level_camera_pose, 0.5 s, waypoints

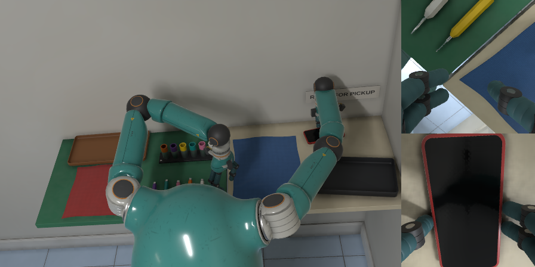R 284 1412 1364, 1 100 -1, 16 -1 -99, 70, tips 0 -45 146, 12 43 147, -12 42 147. L -102 1331 1091, -2 100 -1, 74 2 67, 40, tips 0 29 146, 12 -28 146, -12 -28 146. Base. Camera 1428, -10 70 71, 99 14 0
R571853591501600499516499401070t500500500i500500500m500500500 L475833523498600499574502567040t500500500i500500500m500500500 B500500500

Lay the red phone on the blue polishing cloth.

R571852591501600497516497401052t500512499i500486498m500487498 Li500499500m500499500
